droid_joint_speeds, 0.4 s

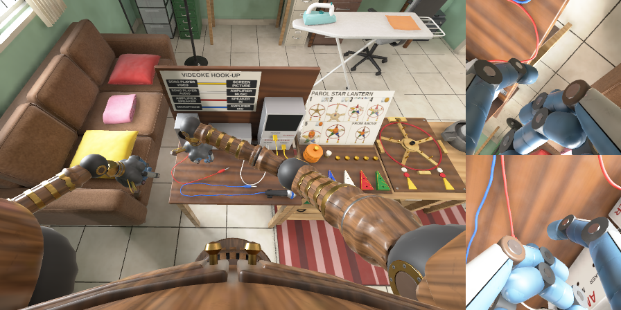R joints -1 38 -67 76 31 -91 86, 590 158 111, 5 -2 -100, 92 -39 6, 0, tips 0 23 144, 20 0 179, 0 -24 102, -20 0 179. L joints 97 67 -127 114 60 -45 14, 491 384 141, 30 -31 -90, -91 18 -36, 0, tips 0 -22 148, 22 0 179, 0 25 102, -23 0 179. Torso joints 582. Base. Head 0 60. Camera 103 5 1009, 49 0 -87, 0 -100 0

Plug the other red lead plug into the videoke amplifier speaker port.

[0.30, -0.19, 0.25, 0.08, 0.22, -0.10, 0.12, 1.00, 0.000, 0.001, 0.005, 0.000, 0.000, 0.000, 0.000, 0.000, 0.000, 0.000, 0.000, 0.000, -0.27, 0.02, 0.03, -0.18, 0.66, 0.02, -0.88, 1.00, 0.000, 0.001, -0.003, 0.000, 0.000, 0.000, 0.000, 0.000, 0.000, 0.000, 0.000, 0.000, -0.002, 0.000, 0.000, 0.000, 0.00, 0.00]
